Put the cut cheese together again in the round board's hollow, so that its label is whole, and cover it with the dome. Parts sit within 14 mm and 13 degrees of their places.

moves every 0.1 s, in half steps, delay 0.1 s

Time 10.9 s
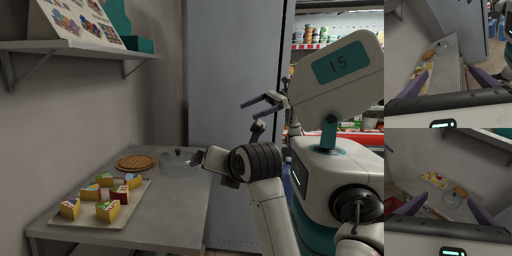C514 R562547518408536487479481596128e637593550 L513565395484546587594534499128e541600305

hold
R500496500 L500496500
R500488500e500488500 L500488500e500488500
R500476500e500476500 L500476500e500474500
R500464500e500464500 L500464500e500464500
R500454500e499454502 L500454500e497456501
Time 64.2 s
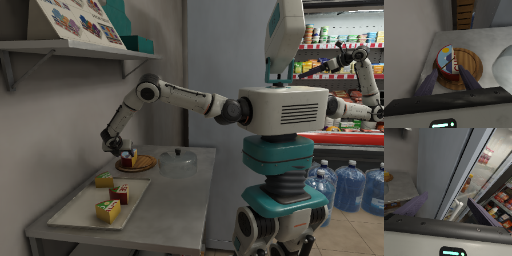C514 R653505577442536573572481566128e719551528 L408607534498562579600500502068e459512457

L489486471492466499500
L490496469494464498500
L490504469494464498500
L488504466492464497500
L490504467492464497500
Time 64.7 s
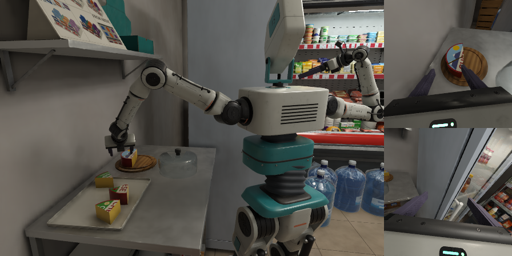C514 R653505577442536573572481567128e719551528 L405602526475566571594500533084e465501453

L490506469492464497500
L493506472495468496500
L496506475495474496500
L497506478495478496500e507554426
L495504477497474497500e506548445
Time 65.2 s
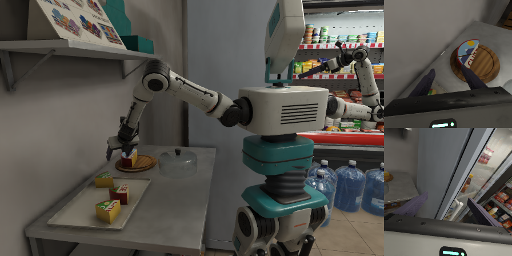C514 R653505577442536573572481567128e719551528 L403603517457571556580500561084e468504437

L493504472495466496500e505540461
L490502467495462496500
L491504465496462494500
L493506466496464494500
L495506465496464494500
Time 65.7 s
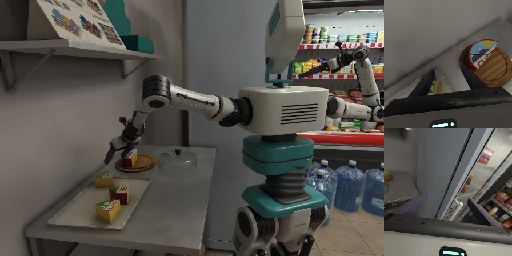C514 R653505576442536573572481567128e719551528 L401604509446575538557500582084e469514428

L495504466496464492500
L495504466498464493500
L497506465498464493500
L497506465498462493500
L497506467498462493500
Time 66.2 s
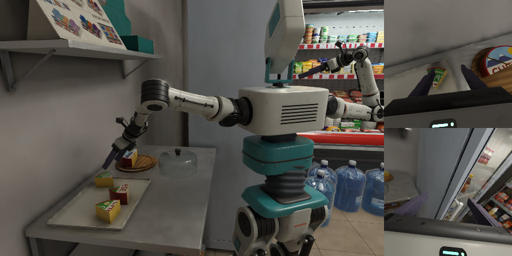C514 R653505577442536573572481567128e719551528 L400606500441579516526500596084e467517429

L499506468498466493500
L499504472498472495500
L499502478499478496500
L500502489499486497500
hold
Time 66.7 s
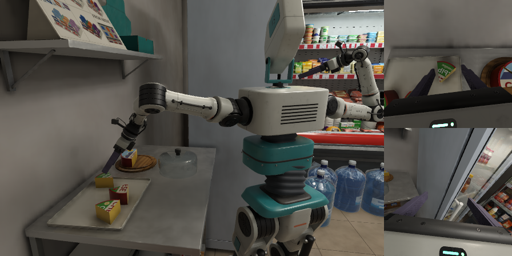C514 R653505576442536573572481567128e719551528 L399607493443582499499500600084e465519431

L500500500500500500500
hold
L500500500
hold
hold
L490520499500500500496
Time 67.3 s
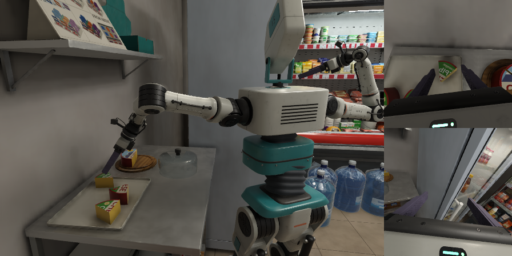C514 R653505577442536573572481567128e719551528 L399607492444583497495500600084e465520431

L482538498
L484548499500502500500
L490548499
L494542498
L496534499500500500496
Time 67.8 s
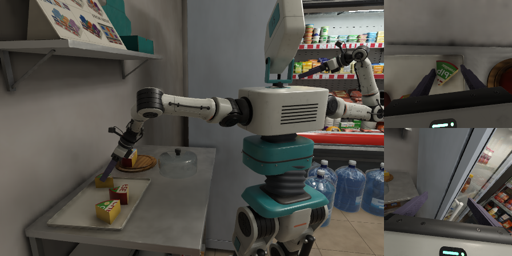C514 R653505577442536573572481567128e719551528 L396616491444583497495500600080e462523434

L497520501
L500508500
hold
L500500500502500501496
hold
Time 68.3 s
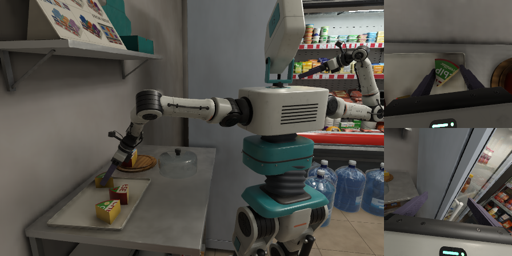C514 R653505577442536573572481567128e719551528 L395621491444583497495500600072e461525436

L500498500500500500496
hold
L500500500500500500496
L500500500
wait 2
L500474500
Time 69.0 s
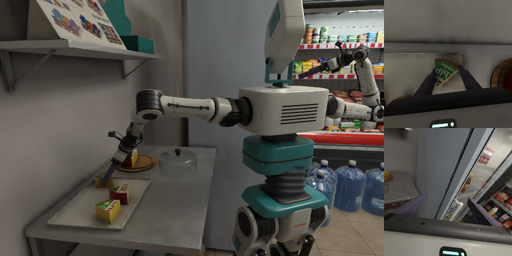C514 R653505577442536573572481567128e719551528 L395621491444583498495500600068e461525436

L500444500
L502414505500504500500
L505404510500510500500
L509426518500522500500
L512458527500532500500
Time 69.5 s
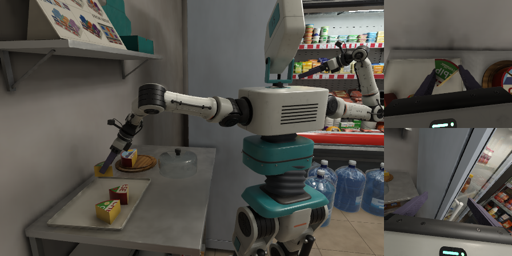C514 R653505577442536573572481566128e719551528 L396605492444583500499500600068e465519431

L512478534500536500500
L513488534500538500500
L516496533500538500500
L517500531500538500500
L515500531500536500500
